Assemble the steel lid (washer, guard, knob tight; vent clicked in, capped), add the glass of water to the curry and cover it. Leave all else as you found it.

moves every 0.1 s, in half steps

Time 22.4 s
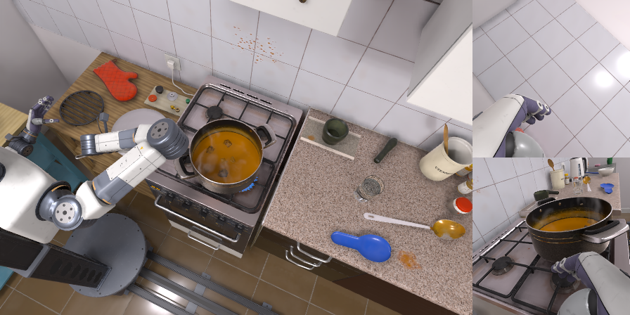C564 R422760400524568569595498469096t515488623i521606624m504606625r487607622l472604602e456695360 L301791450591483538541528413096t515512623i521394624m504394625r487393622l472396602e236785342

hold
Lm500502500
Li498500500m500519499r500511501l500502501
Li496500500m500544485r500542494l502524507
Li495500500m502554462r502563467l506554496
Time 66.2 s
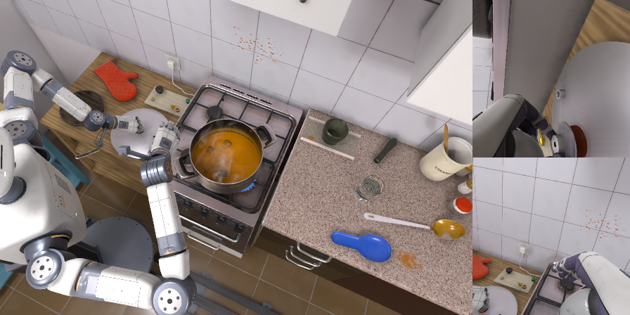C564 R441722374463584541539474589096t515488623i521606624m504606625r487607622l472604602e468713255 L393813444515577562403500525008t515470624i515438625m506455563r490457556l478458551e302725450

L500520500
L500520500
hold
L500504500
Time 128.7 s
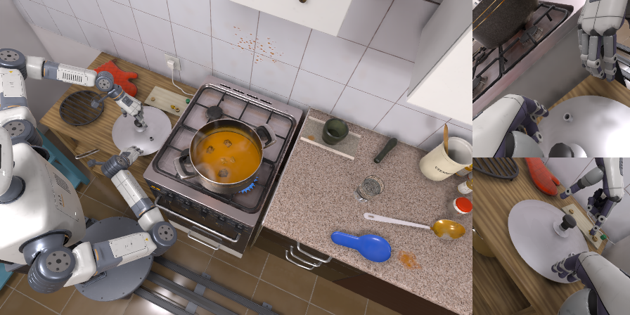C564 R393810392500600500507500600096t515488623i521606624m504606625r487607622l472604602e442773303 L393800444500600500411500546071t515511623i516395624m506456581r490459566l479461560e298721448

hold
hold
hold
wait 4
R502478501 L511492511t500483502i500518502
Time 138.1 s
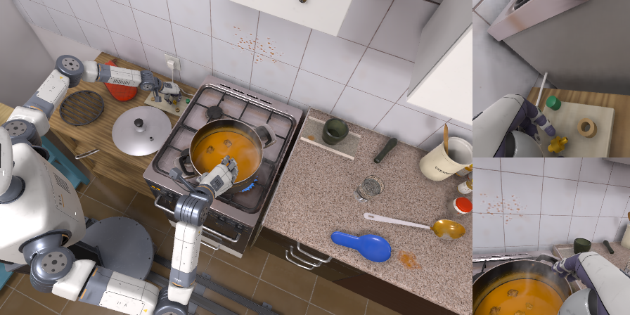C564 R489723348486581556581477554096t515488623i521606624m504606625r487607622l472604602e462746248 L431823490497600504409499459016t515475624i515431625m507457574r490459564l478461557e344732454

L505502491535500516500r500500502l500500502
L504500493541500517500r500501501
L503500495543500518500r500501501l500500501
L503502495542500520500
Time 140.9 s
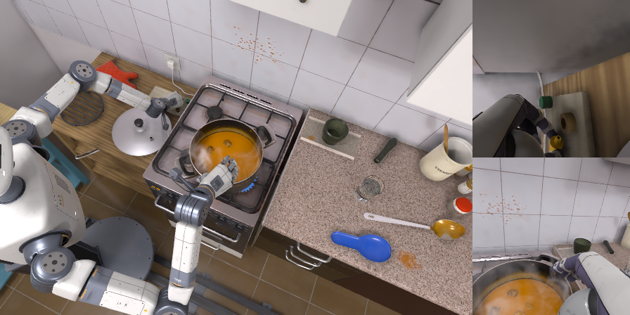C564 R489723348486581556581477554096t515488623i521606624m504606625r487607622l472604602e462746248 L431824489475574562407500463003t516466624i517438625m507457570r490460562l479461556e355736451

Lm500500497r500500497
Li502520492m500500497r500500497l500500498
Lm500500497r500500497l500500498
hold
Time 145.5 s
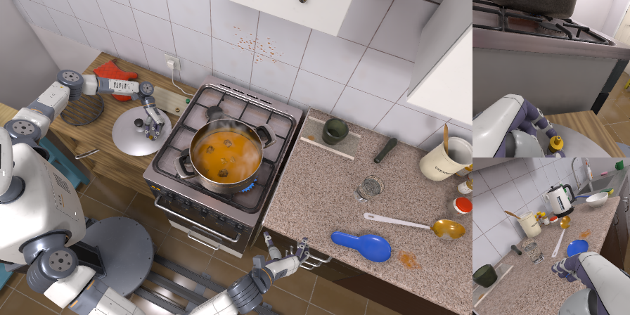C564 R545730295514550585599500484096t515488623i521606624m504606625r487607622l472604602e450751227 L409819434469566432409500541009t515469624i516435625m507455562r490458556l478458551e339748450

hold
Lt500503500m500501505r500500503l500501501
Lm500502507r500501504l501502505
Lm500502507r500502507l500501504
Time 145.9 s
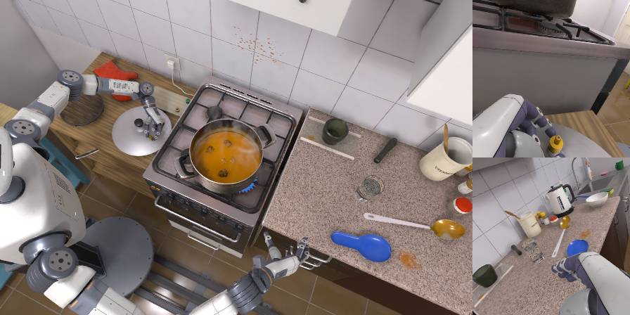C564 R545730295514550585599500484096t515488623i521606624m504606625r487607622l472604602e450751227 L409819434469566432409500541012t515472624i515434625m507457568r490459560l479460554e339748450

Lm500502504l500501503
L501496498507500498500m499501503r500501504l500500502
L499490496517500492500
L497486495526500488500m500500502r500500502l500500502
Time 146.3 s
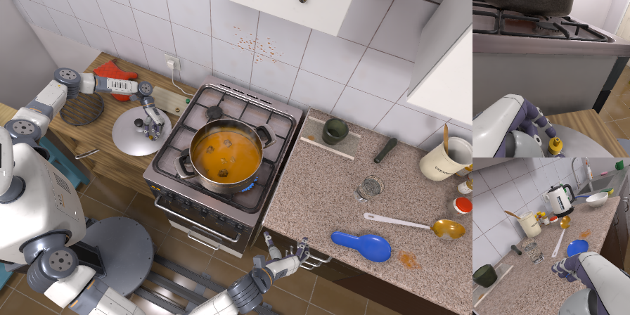C564 R545730295514550585599500484096t515488623i521606624m504606625r487607622l472604602e450751227 L409818433471570435409500541012t515473624i516433625m506458572r490460564l478460557e336747451

L497484495531500485500m500499502
L497484495533500486500t500495500i500503500m500498502l501501503
L497486495533500486500
L497490495533500486500i500503500m500499501
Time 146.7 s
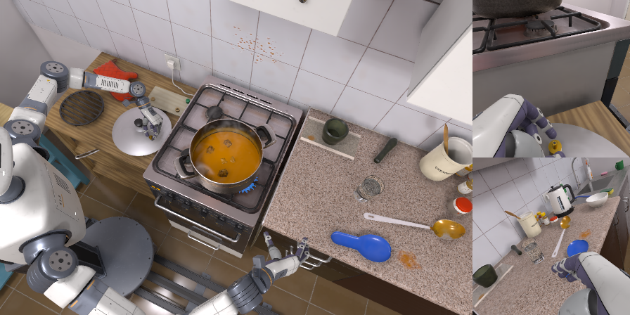C564 R545730295514550585599500484096t515488623i521606624m504606625r487607622l472604602e450751227 L409816433478586453409499541008t515469624i516435625m506457574r490460566l479461560e327740453

L498494493533500484500t500496500i500503500
L498494493533500484500i500503500
L497494495533500486500i500503500
L497496495533500486500t499500500i499500500
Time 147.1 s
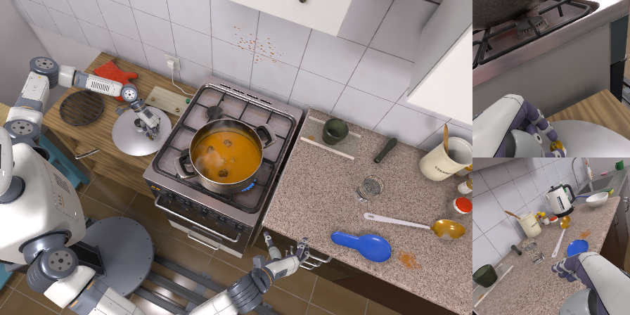C564 R545730295514550585599500484096t515488623i521606624m504606625r487607622l472604602e450751227 L408815433489597478409499541003t515466624i516439625m506456574r490460566l479461560e320735453

L497496495533500484500t500490497i501510497m500500499r500499499l500499499
L497496495531500485500t500499500i500502500m500500501r500499500
L499496496526500488500t501490497i501509497m500500499r500500499l500500499
L499498496519500491500t502480492i503518492m500500497r500500497l500500497
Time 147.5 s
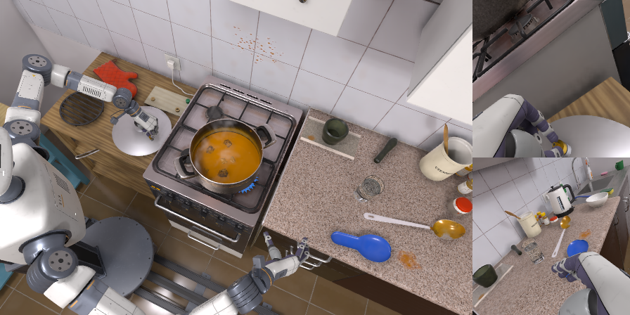C564 R545730295514550585599500484096t515488623i521606624m504606625r487607622l472604602e450751227 L408814433498600498409500541000t515461623i516443624m506456574r490460565l479461559e315731453

Lt503477490i504522490
Lt502481492i503519492m500500497r500500497l501499497
Lt502482493i503518493m500500497r500500497l501499498
Lt502484494i503515494m500500497l501499498
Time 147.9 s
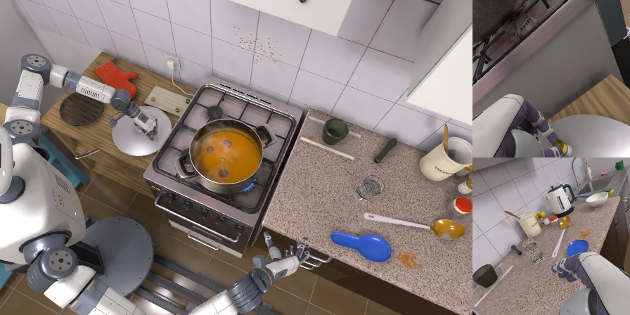C564 R545730295514550585599500484096t515488623i521606624m504606625r487607622l472604602e450751227 L408814433500600500409500541000t515461623i516444624m507456569r490460561l479460555e314731453

Lt502487495i502512495m500500497r500500497l500500498
Lt501492497i501508497m500500497l500500498
Lt501496499i501504499m500500497r500499497l500500498
L502506501t500498499i500502499m500500497l500499498
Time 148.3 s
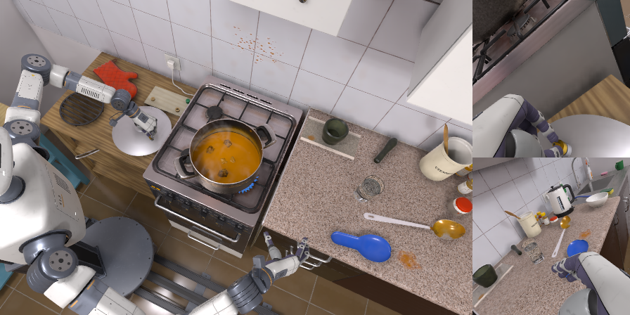C564 R545730295514550585599500484096t515488623i521606624m504606625r487607622l472604602e450751227 L408814433500600500409500541000t515462623i516443625m507456566r490459558l479459552e314731453

L501510502t500498499r499498499l500499499
L501514502t500499500i500501500m499500500r499499501l500500501
L500514500t501495499i501503499m500500501
L500518500t501489496i501508497
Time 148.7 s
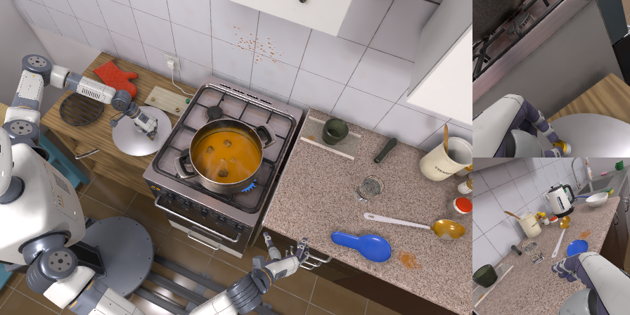C564 R545730295514550585599500484096t515488623i521606624m504606625r487607622l472604602e450751227 L409815433500600500409500541000t515462624i516444624m506456565r490458558l478459553e315731453

L498522499t502485495i502511496r500500499
L498526499m500499499r500499498l500499499
L496530501t502483494i503515495m500499498
L496534501l500499498
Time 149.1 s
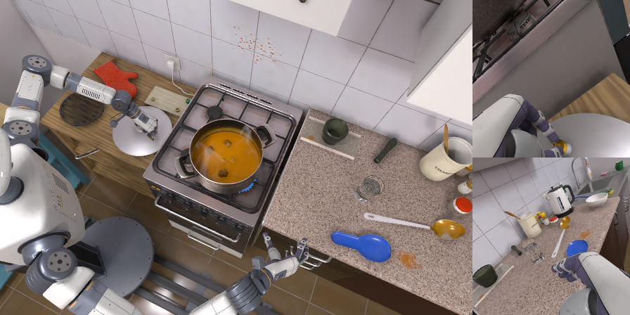C564 R545729294514550586599500484096t515488623i521606624m504606625r487607622l472604602e450751227 L409815433502600500409501541000t516462623i517444624m507455564r490457557l478458552e315732453

L496538499t502484494i502514495
L494540498t501486495i501511496m500500499
L494538500t500489496i500508497
L494530500t500490497i500506498
L493520502t500493498i500504498
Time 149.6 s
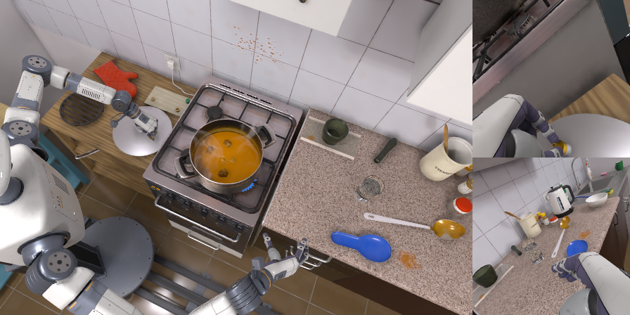C564 R545730294514550586599500484096t515488623i521606624m504606625r487607622l472604602e450751227 L409815433502600500409501541000t515463623i516445624m507455563r490457556l478458551e315732453

L493508502t501498500i501502500
L496498501t501501500i501499500
L496490501t500504500i500498500
L498480499t500506500i500496500
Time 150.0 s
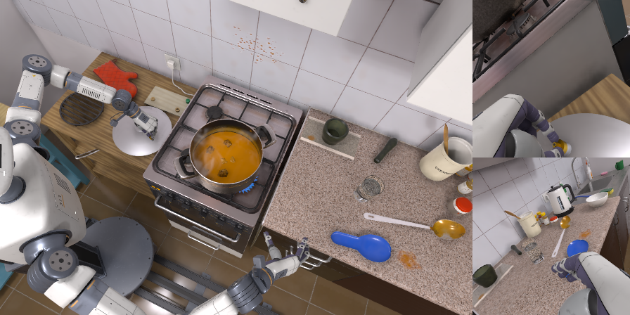C564 R545730295514550585599500484096t515488623i521606624m504606625r487607622l472604602e450751227 L409815433500600500409500541000t515464623i517442624m507455563r490457556l478458551e314731453

L498460499t500514501i499486501m500501505r500501502l501502503
L500444500m500501504r500502506l500501503
L502438501m500502508r500501505l501502505
L500444500t500504500i499497500m500500506l500501503
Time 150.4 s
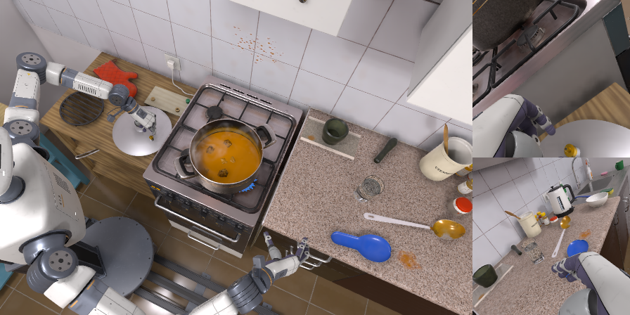C564 R545730295514550585599500484096t515488623i521606624m504606625r487607622l472604602e450751227 L409805433500600500409500541019t515477624i516429625m507457568r490459561l478460554e311728453

L500464500m499500506r500500502
Lr500500502l500500502
L500498500m500500502r500500502
Lr500500502
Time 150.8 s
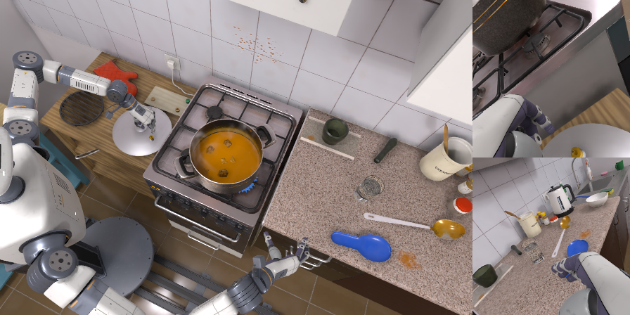C564 R545730295514550585599500484096t515488623i521606624m504606625r487607622l472604602e450751227 L408800433500600500409500541021t515478624i515427625m506457574r490459564l478460557e310727452

Ll501500502
Lt500501500i500499500m500500501
Lt500508502i501490502m499499512r500500501
Lt500520502i502479502m498487534
Lt500528499i505476499m499457546r500501501
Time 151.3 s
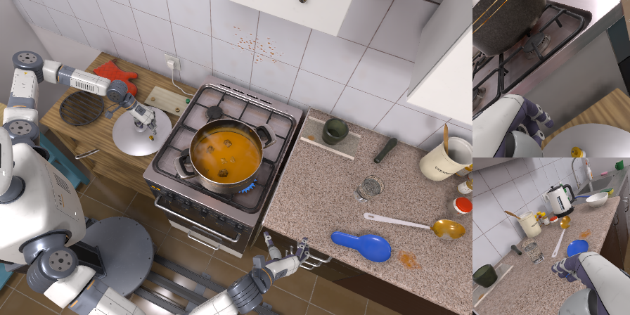C564 R545730295514550585599500484096t515488623i521606624m504606625r487607622l472604602e450751227 L408800433500600500409500541047t515493626i517410628m505451600r490459565l479460559e310727452

Lt500524497i504480497m500446537
Lt500515497i506488497m502453515
Lm502474502
hold
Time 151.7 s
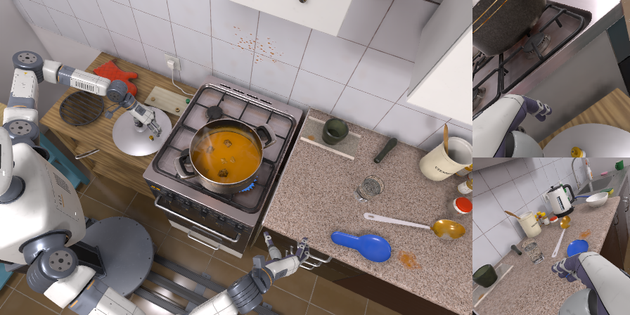C564 R545730295514550585599500484096t515488623i521606624m504606625r487607622l472604602e450751227 L408800433500600500409500541096t515512623i523395624m506395626r490460566l479460559e310727452

hold
L510502515500492500500t500489501i500512501m500511499
L522504533500484500500e517500505
L538508558500472500500t500486501i500512500m500511500e525502507
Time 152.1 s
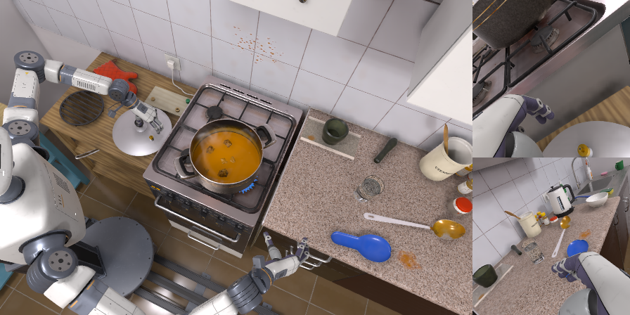C564 R545730295514550585599500484096t515488623i521606624m504606625r487607622l472604602e450751227 L411801437500600500406500534082t515502624i523406626m507404625r490460566l479460559e312727453

L550510576500462500500t500488500i501511500m500512500
L556512585500456500500t500487500i501512500m500512500
L561510591500454500500t500487500i500512500m500512500
L562510591500454500500t500488500i500512500m500512500
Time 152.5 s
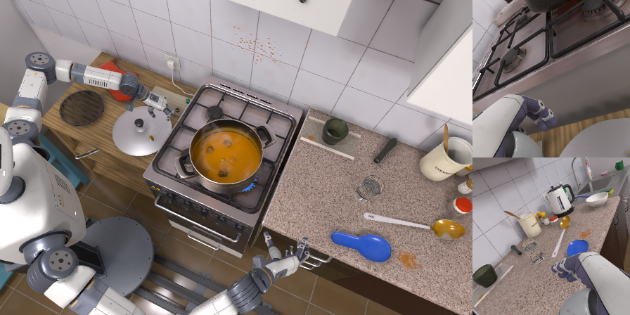C564 R545730295514550585599500484096t515488623i521606624m504606625r487607622l472604602e450751227 L423803455499600499400500504052t515486624i524421626m507419625r490460566l479460559e320729454

L562510593502454501500t500490500i500505500m500511500
L562512593502452499500t500498500i500505500m500505500
L562510593502452499500t500498500m500503500e570514500
L562512593502452501500t500497499i500504499m500502499e573510497
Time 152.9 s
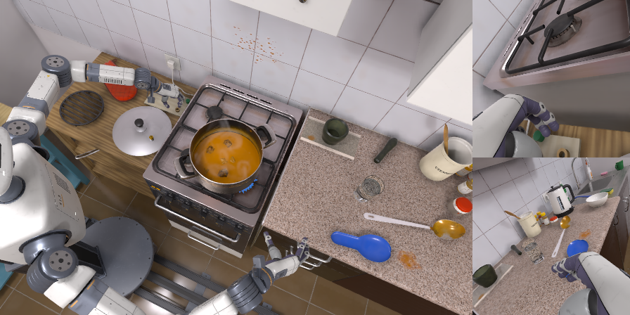C564 R545730295514550585599500484096t515488623i521606624m504606625r487607622l472604602e450751227 L436805473500600499404500471038t515480624i524427626m506427625r490460566l479460559e333733455

L560512593502450501500t501485497i499508498m500508498r500500498l500500498
L557516588502452501500t500496500i500503500m500502500r500500499l500501500
L552518578502458499500t500503501i500498501m500498501r500500501
L535528553502474499500r500500501
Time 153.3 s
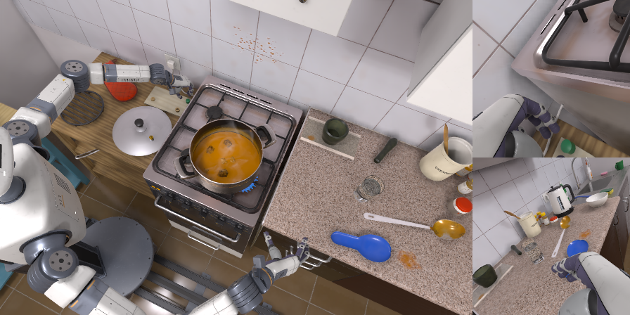C564 R545730295514550585599500484096t515488623i521606624m504606625r487607622l472604602e450751227 L447808490500600499417500443032t515476624i524430625m507429625r490460566l479461559e349737452

L517534527i500497500
L504524509502498501500
hold
hold
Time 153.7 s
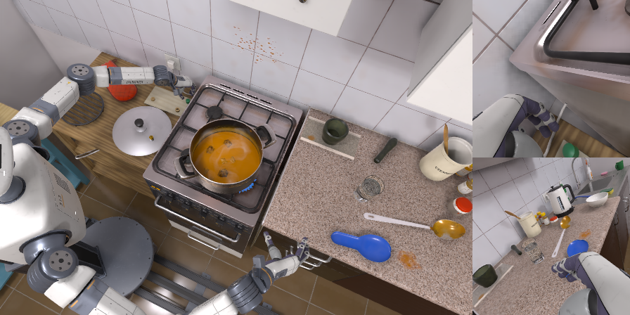C564 R545730295514550585599500484096t515488623i521606624m504606625r487607622l472604602e450751228 L448812492500600500419500442035t515478624i524428625m507428625r490460566l479461559e354739450

hold
L502518501
L502536501
L501544498
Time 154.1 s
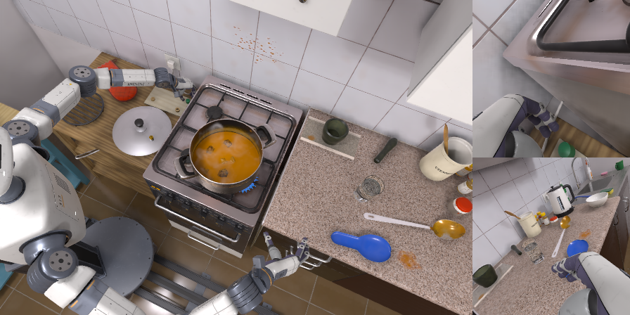C564 R545730295514550585599500484096t515488623i521606624m504606625r487607622l472604602e450751227 L448817492500600500419500442035t515478624i524428625m507428625r490460566l479461559e355741450

L500538500
L500532500
L501528498
L500518500
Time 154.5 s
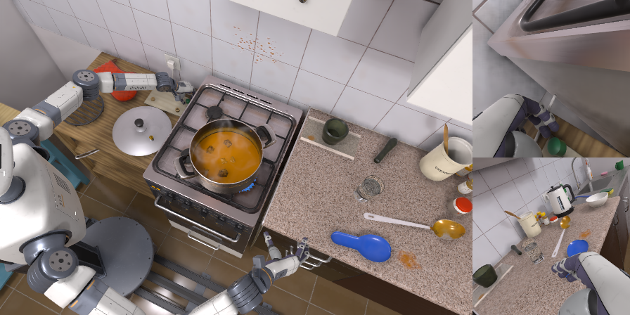C564 R545730295514550585599500484096t515488623i521606624m504606625r487607622l472604602e450751228 L448822492500600500419500442035t515478624i524428625m507428625r490460566l479461559e357745448

hold
hold
Lt500494500i500504500m500505500
hold
